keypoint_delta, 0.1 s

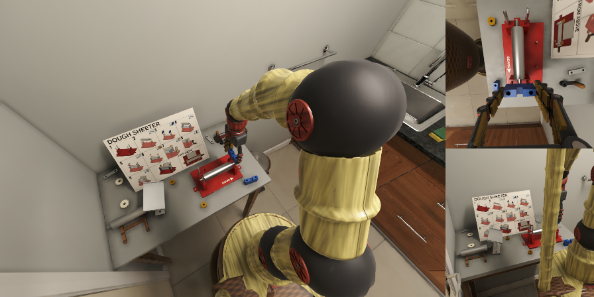R 52 699 449, 0 100 1, -49 -1 87, 71. Base. Camera 1733, 0 82 57, 100 0 0

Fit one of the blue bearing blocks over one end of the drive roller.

R500515502495500505505502489 B500500500
